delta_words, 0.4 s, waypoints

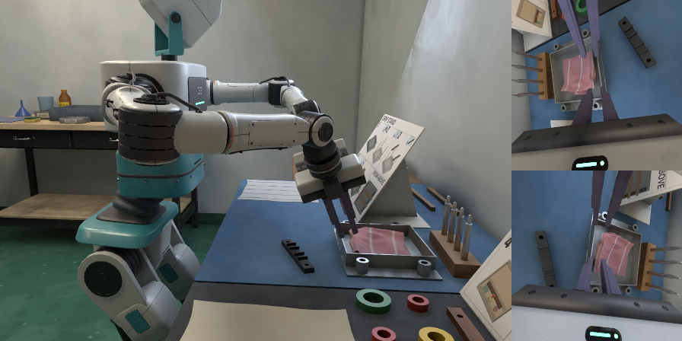R 198 313 797, 36 87 32, 93 -36 -8, 19. L 204 310 903, 29 88 -38, -93 35 9, 18. Base. Camera 1180, 0 23 97, 100 0 0

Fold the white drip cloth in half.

R left 25 up 8 away 74 tipnear 3 cw 1 tipleft 4 open 8 L left 21 up 5 away 96 tipaway 4 tipleft 3 open 12 B500500500
